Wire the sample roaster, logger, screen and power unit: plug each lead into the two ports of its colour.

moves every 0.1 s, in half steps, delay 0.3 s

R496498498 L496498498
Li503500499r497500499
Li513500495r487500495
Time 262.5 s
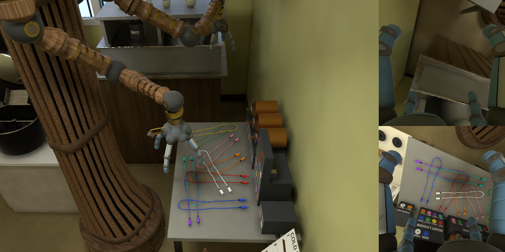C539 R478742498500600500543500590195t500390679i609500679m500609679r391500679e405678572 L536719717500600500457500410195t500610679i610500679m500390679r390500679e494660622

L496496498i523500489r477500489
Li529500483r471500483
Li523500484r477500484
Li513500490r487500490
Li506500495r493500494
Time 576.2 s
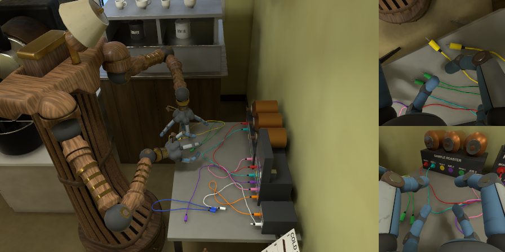C539 R497793564587518546522570432076t500452679i548500679m500548679r452500679e418765431 L479813616500600500469500595023t500521663i646500657m500478663r354500658e451730716

L473542497
L487534499
L494526499
L496518500
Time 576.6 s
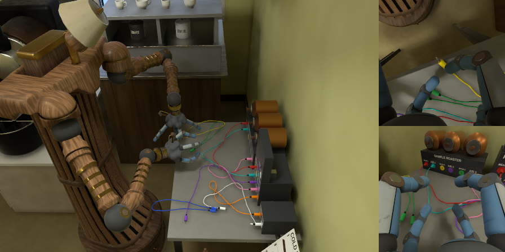C539 R496793564587518546522570432076t500452679i548500679m500548679r452500679e418765431 L468822616501600500466500594023t500521663i646500657m500478663r354500658e447736716

L498510499
L498506499
hold
hold
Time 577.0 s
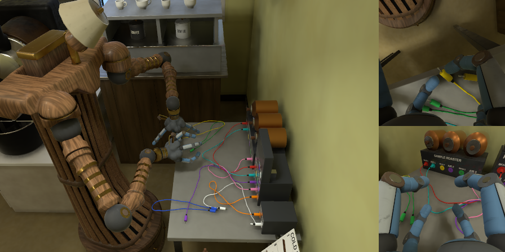C539 R497793564587518546522570432076t500452679i548500679m500548679r452500679e418765431 L466828616500600500466500594023t500521663i646500657m500478663r354500658e446740716

hold
Lt500495500m500505500
hold
Lt500495500m500505500
Lt500495500m500505500
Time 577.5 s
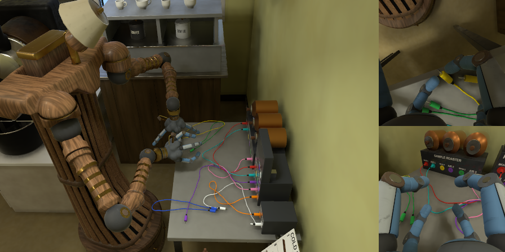C539 R497793564587518546522570432076t500452679i548500679m500548679r452500679e418765431 L466829616500600500466500594023t500521663i646500657m500479663r354500658e446740716

Lt500495500m500505500
Lt500495500m500505500
Lt500496496i499500501m500507494r501500501
Lt500487488i494500505m500521481r506500505
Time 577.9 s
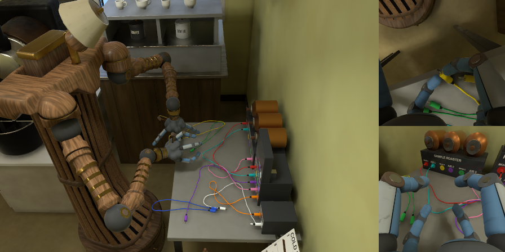C539 R497793564587518546522570432076t500452679i548500679m500548679r452500679e418765431 L466829616500600500466500594010t500514663i646500657m500485663r354500658e446740716

Lt500479478i493500506m500532466r508500506
Lt500477478i492500506m501533466r508500506
Lt500476477i492500506m501534465r508500506
Li492500506m501535464r508500505
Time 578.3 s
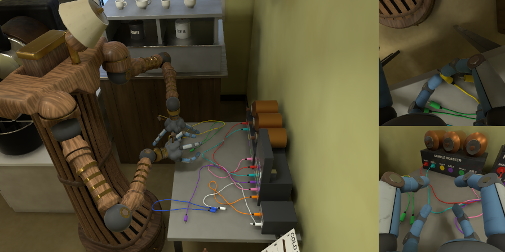C539 R497793564587518546522570432076t500452679i548500679m500548679r452500679e418765431 L466829616500600500466500594006t500513663i643500660m499486662r357500660e446740716

Lt500476476i492500505m501535463r508500505
L496494498t500475476i492500505m501536462r508500505
L496488498i492500505r508500505
L498480499i492500505r508500505
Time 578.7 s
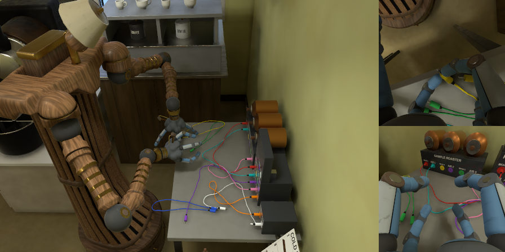C539 R497793564587518546522570432076t500452679i548500679m500548679r452500679e418765431 L467829616501600500466500594006t500512663i634500667m499486663r364500665e446740716

L501472498t500475475i491500505r507500504
L503462499i491500504r506500504
L512450498502510501500i493500503r506500503
L525440498501528503500r506500503
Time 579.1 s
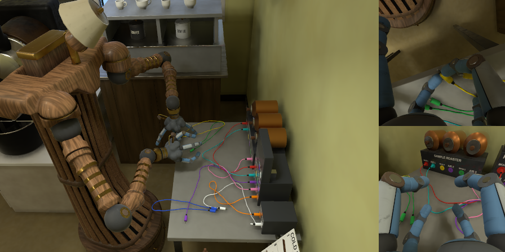C539 R497793564587518546522570432076t500452679i548500679m500548679r452500679e418765431 L466826616501600500466500594006t500512663i624500673m499486663r373500670e446739716

L538444497500544504500r506500503
L545456496499558506500
L549466497499564506500i499500501r504500502
L549474497500566504500
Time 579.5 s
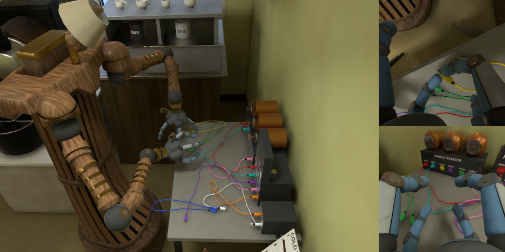C539 R496793565587518546522570432076t500452679i548500679m500548679r452500679e418765431 L471815616499600500480500598006t500512663i617500676m499486663r380500674e450731716

L545478496500566504500
L543480497500566504500
L543480497503566503500
L541482496503566503500
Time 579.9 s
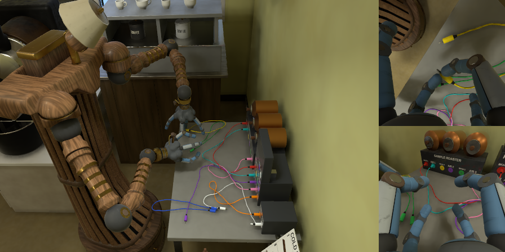C539 R497793564587518546522570432076t500452679i548500679m500548679r452500679e418765431 L482808615495600502528500596006t500512663i616500677m499486663r384500676e459717713

L539482495504566502500
L538482497504564502500e533468469
L538482497506564502500e532466470
L538482497506566502500e531470470
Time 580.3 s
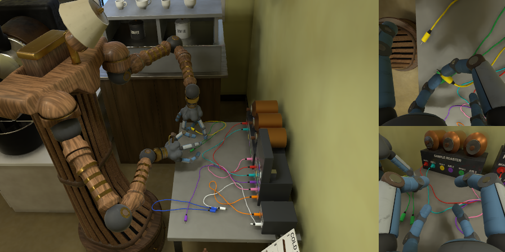C539 R497793564587518546522570432076t500452679i548500679m500548679r452500679e418765431 L491804615493600506571501570006t500512663i616500677m499486663r384500676e467709708

L537480496506566501500e528470471
Re495506502 L538480497505566498500e522472475
L541482496505566498500e518476477
L543480497504566500500e516476479
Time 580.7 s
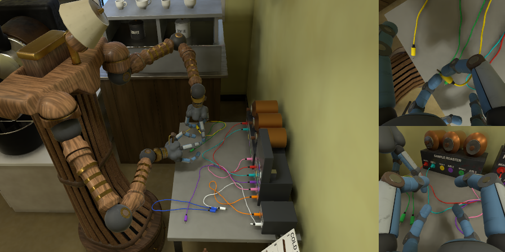C539 R497793564587518546522570432076t500452679i548500679m500548679r452500679e418765431 L501801614496599513596501528006t500512663i616500677m499486663r384500676e473702702

R499502502501498498500 L545478498505566498500
R498508510502494496500 L547478496505566498500
R498518521504484495500 L554480495505564498500
R498532536506474492500 L563486497504558495500
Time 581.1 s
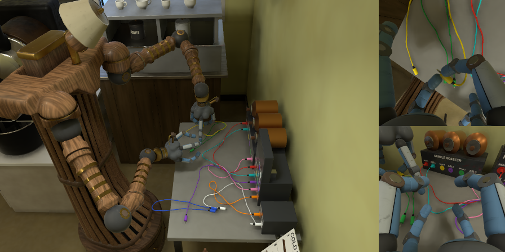C539 R497793565587517546522570432076t500452679i548500679m500548679r452500679e417766431 L510797614503599517597500477006t500512663i616500677m499486663r384500676e477696697

R499542543507468490500 L554498497502542496500
R497544547507464490500 L531514498501520498500e508504491
R495538541506468492500 L512518498e508506492
R494526528504478495500 Le506510496
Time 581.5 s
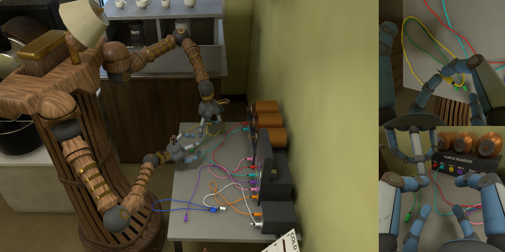C539 R497798571581512558535570438076t500452679i548500679m500548679r452500679e416767431 L524794614513598516577501437006t500512663i616500677m499486663r384500676e479692694

R496512514503488497500
hold
R498502499
hold
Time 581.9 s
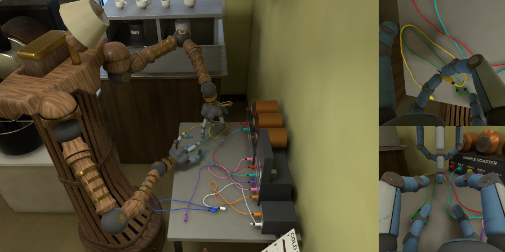C539 R496805579568505573549570449076t500452679i548500679m500548679r452500679e411775434 L527796613514598516574500433006t500512663i616500677m499486663r384500676e480693693

hold
R501496507t500505500i495500500m500495500r505500500
R507492514
R518490525t500505500i495500500r505500500
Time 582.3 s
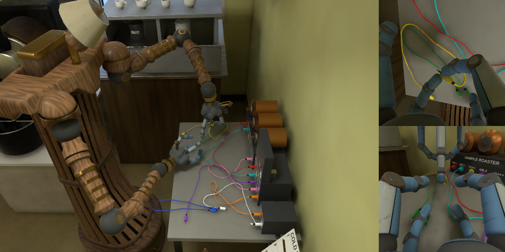C539 R496806580568505573550571450076t500452679i548500679m500548679r452500679e409777435 L527797613514598516574500433006t500512663i616500677m499486663r384500676e480693693

R529488534t500505500i495500500m500495500r505500500
R535486539497502501500t500505500i495500500m500495500r505500500
R536486542t500505500i495500500r505500500
R536484544t500505500i495500500m500495500r505500500
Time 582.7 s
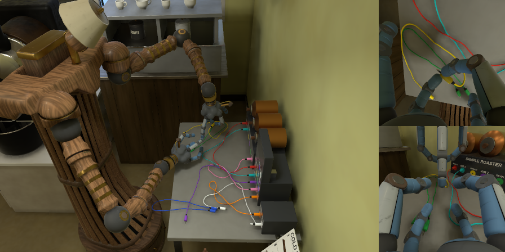C539 R499805584567505574550571450066t500458679i543500679m500543679r457500679e413776437 L527797613514598516574500433006t500512663i616500677m499486663r384500676e480693693

R535484541t500505500i495500500m500495500r505500500 L496498498
R535484541t500505500i495500500r505500500
R535486541t500505500i495500500m500495500r505500500
R535486539t500505500i495500500m500495500r505500500
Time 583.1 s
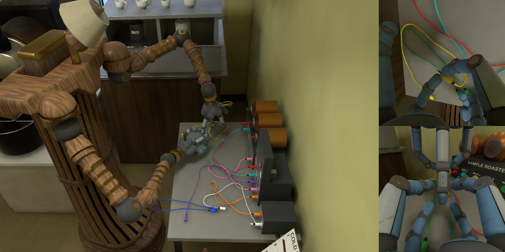C539 R508802594568506573549570449054t500464679i537500679m500538679r463500679e426773445 L527797613514598516574500433006t500512663i616500677m499486663r384500676e480693693

R531486535t500505500i495500500m500495500r505500500e530496537
R523488527t500505500i495500500m501495500r505500500e522498529
R518492519t500505500i495500500m501494500r506500500
R512492514t500505500i495500500m501494500r506500500
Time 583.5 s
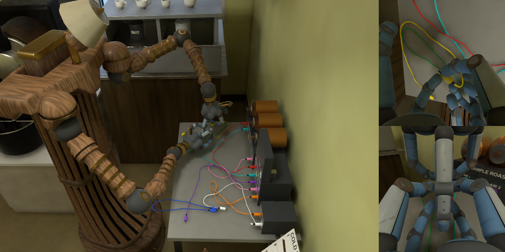C539 R516799603568506573549570449042t500471679i531500679m499533679r468500679e435771454 L527797614514598516574500433006t500512663i616500677m499486663r384500676e480693693

R509494510t500505500i494500500m500494500r506500500
R504496506t500505500i494500500m500494500r506500500
R501496503t500505500i494500500m500494500r506500500
R500496500t500506500i494500500m500494500r506500500
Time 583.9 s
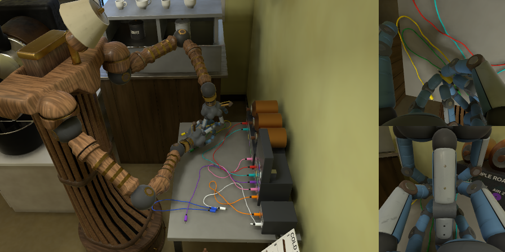C539 R520798607568506573549570449030t500477679i526500679m500527679r475500679e439770459 L527797613514598516574500433006t500512663i616500677m499486663r384500676e480693693

Rt500506499i494500499m500493499r506500499
Rt500504499i494500499m500493499r506500499
Rt500500499i499500499m500494499r506500499
Rm500495500r505500500
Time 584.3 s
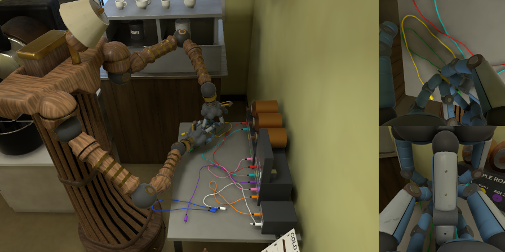C539 R521798608568506573549570449018t500483680i519500680m500520680r481500680e440770461 L527797613514598516574500433006t500512663i616500677m499486663r384500676e480693693

Rm500495500r501500500
Rt500504498i494500497m500496497r505500497
Rt500510495i485500493m500488492r513500492
Rt500516492i478500488m500481487r520500487 Lt500486489m500521483
Rt500516491i477500486m500480486r521500486 Lt500500499m500501500
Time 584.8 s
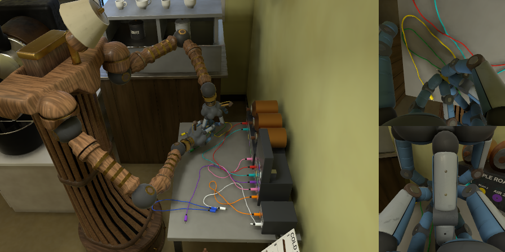C539 R521798608568506573549570449011t500483679i518500679m500514680r486500680e440770461 L527797613514598516574500433006t500512663i616500677m499486663r384500676e480693693

Ri478499487m500480487 Lt500501500m500499500
Lt500502500m500498500
Lt500502500m500497500
L496498498t500504500i502500499m500497500r498500499
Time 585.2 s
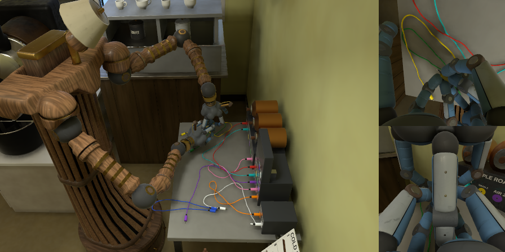C539 R521797608568506573549570449008t500485678i516501678m500513678r488501678e440770461 L527797613514598516574500433006t500512664i616500677m499486663r384500676e480693693

Lt500507500i514500493m500493500r487500494
Lt500506499i517500491r483500491
Li520500487m501496500r480500488
Li515500489r483500488
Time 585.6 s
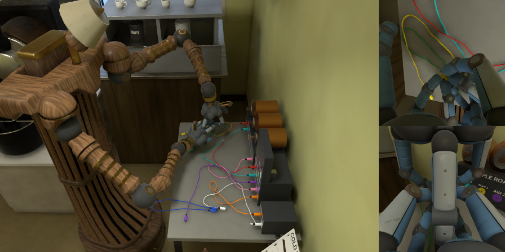C539 R521798608568506573549570449007t500485678i516501678m500512678r488500678e440770461 L527797613514598516574500433011t500515664i616500677m499484663r384500676e480693693

Li513500490r488500491
Li509500493
L501496503r490500492
L512492514r489500491
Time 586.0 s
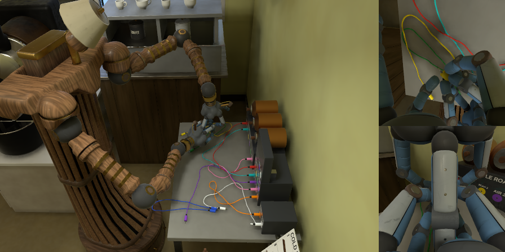C539 R521798608568506573549570449007t500485678i516501678m500512678r488500678e440770461 L527797614514598516574500433023t500521663i637500665m500479663r365500666e480693693

L528482532i501500499r488500490
L546466550r490500491
R504500500499506502500 L550444556r498500498e478470516
R517504501498514504500 L541420546r503500503e477456512
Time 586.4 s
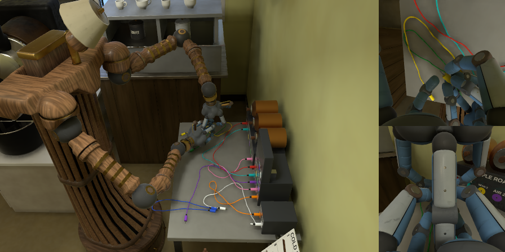C539 R521798608568506573549570448007t500485678i516501678m500512678r488500678e440769460 L528796615514598516574500433023t500521663i645500658m500479663r358500661e479693694

R536510502498528510500 L527414529500490500500e482454505
R563518501495544515500 L513422514500472500500e498464490
R581526504492556518500 L505440504500454500500e508472482
R586532507491562520500 L500460500499440502500e514478478
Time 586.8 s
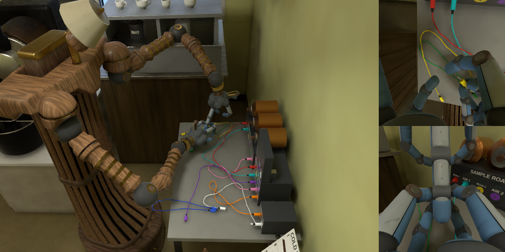C539 R523798608571508570545571446007t500485678i516501678m500512678r488500678e442768463 L538785626514598516574500433023t500521663i646500658m500479663r351500655e473686699

R578536505490562522500e521522644 L499470502499436502500
R569538502491558520500 L494474504499440502500
R558538501492552518500 L489478504498442499500
R543528501494540513500e499504617 L489480506498438499500e503494493
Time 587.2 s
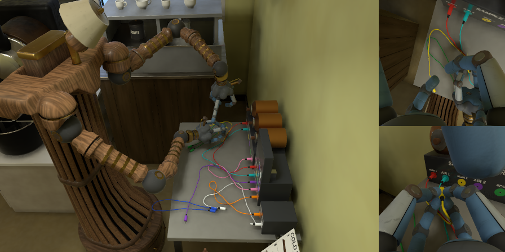C539 R541804608590521538513572432007t500485678i515501678m500512678r488500678e450768483 L540772628508598518592500460023t500521663i646500658m500479663r353500657e473678696

R526520500496528509500 L487484510498432499500e502492494
R510512498498516504500 L485486509498430499500e498494499
L484490511498432499500e497500503
L484494513498432499500e493498506
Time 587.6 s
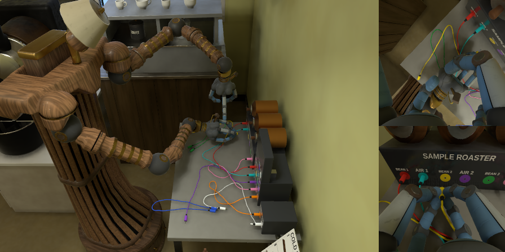C539 R555813608594534503478567429007t500485678i515501678m500512678r488500678e451770510 L539767630499598518600500506023t500521663i646500658m500479663r354500657e473676695

L485496515498432499500e490498509
L485498515498430499500e489498510
L486498513498430499500e486498513
L486498513498432499500e486518522
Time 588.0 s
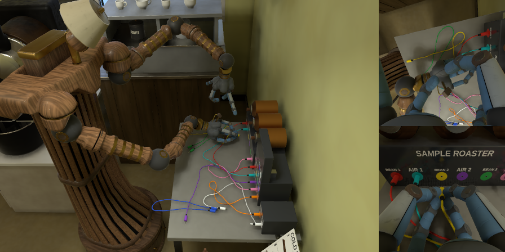C539 R556815608593536496471566431007t500485678i515501678m500512678r488500678e451770516 L536766632491599514583500556023t500521663i646500658m500479663r354500657e471674696

L484500513499434497500e485534529
L484502511499440497500e487522520
L488500508501450498500
L491498505500464500500
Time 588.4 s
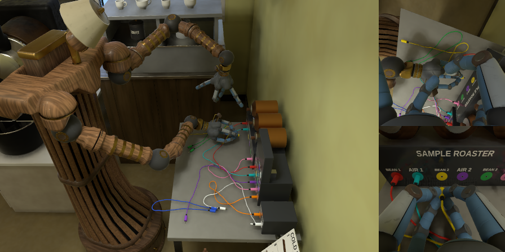C539 R556815608593536496471566431007t500485678i515501678m500512678r488500678e451770516 L533766635486599506543500590023t500521663i646500658m500479663r354500657e467673700

L493498501498476499500
L496498500500488500500
hold
L496498498500500500500
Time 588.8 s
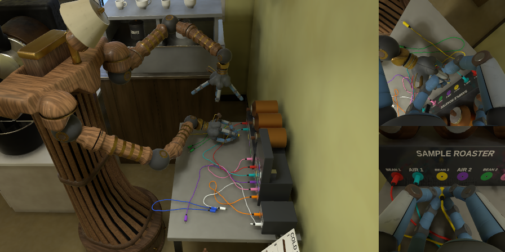C539 R556815608593536496471566431007t500485678i515501678m500512678r488500678e451770516 L531766637486599501505500600023t500521663i646500658m500479663r354500657e463675704

hold
hold
hold
R496498498
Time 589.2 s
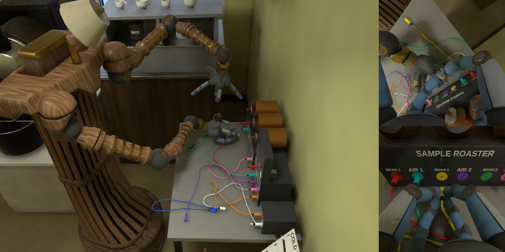C539 R556815608593536496471566431007t500485678i515501678m500512678r488500678e451770516 L531766638486599500500500600023t500521663i646500658m500479663r354500657e463675704

R495498496
hold
hold
hold
R509498500500500496500t500513493i481499489m500483490r517500490
